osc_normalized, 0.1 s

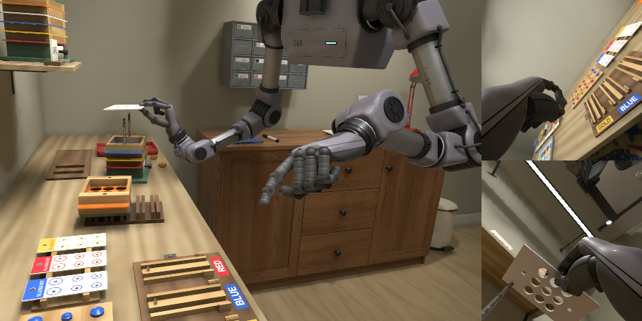R 394 -439 230, 87 -40 30, -24 19 95, 0, tips 15 41 123, 21 54 125, 5 52 125, -12 43 56, -28 40 51. L 472 386 185, 43 30 -85, -90 25 -36, 0, tips 32 -78 94, 26 -110 121, 5 -40 64, -11 -38 59, -27 -36 54. Base. Camera 864 751 396, -57 -78 -26, -81 58 5

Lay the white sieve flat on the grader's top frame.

[0.000, 0.000, 0.000, 0.000, 0.000, 0.000, 1.00, 0.000, 0.000, 0.000, 0.000, 0.000, 0.000, 0.000, 0.000, 0.000, 0.000, 0.000, 0.000, 0.000, 0.000, 0.000, 0.000, 0.000, 0.000, 0.000, 0.000, 0.000, 1.00, 0.000, 0.000, 0.000, 0.000, 0.000, 0.000, 0.000, 0.000, 0.000, 0.000, 0.000, 0.000, 0.000, 0.000, 0.000, 0.000, 0.007, 0.001]
